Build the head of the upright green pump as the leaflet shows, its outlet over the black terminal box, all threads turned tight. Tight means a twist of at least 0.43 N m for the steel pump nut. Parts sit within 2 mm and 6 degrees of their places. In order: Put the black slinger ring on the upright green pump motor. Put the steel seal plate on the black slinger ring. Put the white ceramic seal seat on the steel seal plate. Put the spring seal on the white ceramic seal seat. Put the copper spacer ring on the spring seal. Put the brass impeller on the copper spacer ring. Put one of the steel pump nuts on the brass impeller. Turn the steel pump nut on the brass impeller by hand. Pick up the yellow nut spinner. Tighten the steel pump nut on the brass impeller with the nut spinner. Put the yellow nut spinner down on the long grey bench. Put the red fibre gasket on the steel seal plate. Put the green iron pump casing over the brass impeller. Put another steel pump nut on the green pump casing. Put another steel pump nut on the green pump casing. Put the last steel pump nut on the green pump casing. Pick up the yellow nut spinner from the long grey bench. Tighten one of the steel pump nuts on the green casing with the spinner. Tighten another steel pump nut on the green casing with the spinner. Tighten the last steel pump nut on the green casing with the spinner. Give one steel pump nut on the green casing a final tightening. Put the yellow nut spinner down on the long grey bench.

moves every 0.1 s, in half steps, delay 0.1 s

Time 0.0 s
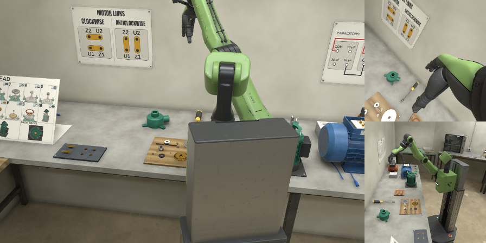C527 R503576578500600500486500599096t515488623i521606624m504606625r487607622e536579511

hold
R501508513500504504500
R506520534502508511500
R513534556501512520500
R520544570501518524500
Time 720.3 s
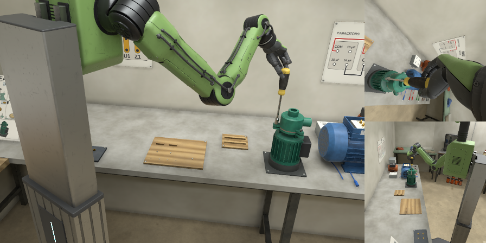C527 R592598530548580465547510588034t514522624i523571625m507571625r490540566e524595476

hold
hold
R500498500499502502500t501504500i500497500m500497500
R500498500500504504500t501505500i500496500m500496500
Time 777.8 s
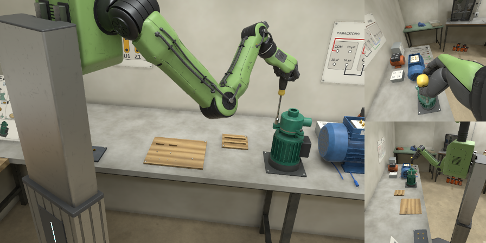C527 R592598528523581554586509449027t514525625i524566626m506568625r490543556e525597462

R508496512451466526500t500497500i500504500m500504500
R508494512443446525500i500503500m500501500r500499503
R506494511441426520500r500498506
R503496510444410511500t501500500r500497507
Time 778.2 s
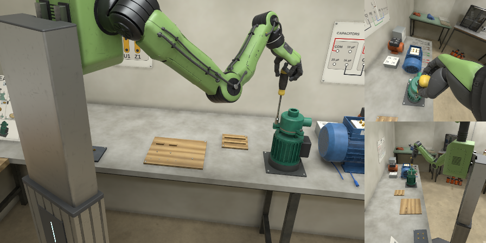C527 R593598529495597523596511473035t514522625i524570626m506572625r490543557e531586478

R498498510448402502500r500498506
R496500509452400492500r500499504
R492502510453398482500r500500503
R488504508457400473500
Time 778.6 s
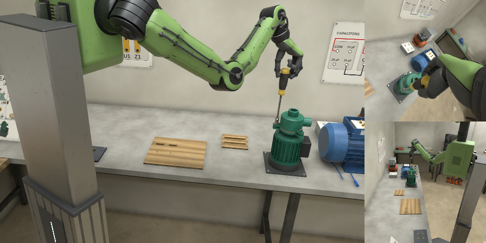C527 R593598530492599485595512529035t515522625i524571626m506572625r490540564e531584482

R487504506458404465500
R486504503462414460500
R489504500472434461500
R492504499484456470500
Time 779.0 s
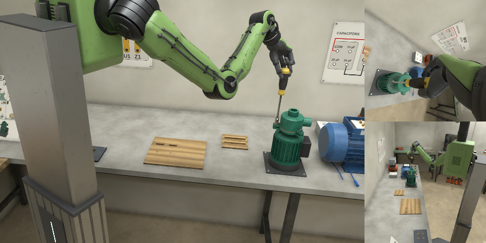C527 R592598530534587464559510580034t515522625i524571626m506572625r490540566e526591479

R496502500493480485500
hold
hold
hold
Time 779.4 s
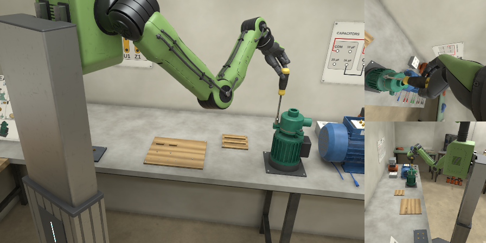C527 R592598530553578466543509590034t515522625i524571626m506572625r490540566e523596474

R500498500499502502500t500505500i499496500m500497500
R500498500500504504500t500506500i499494500m500495500
R502498501502508507500t500506500i500494500
R502500501505514510500t500502499i500498499m500499500
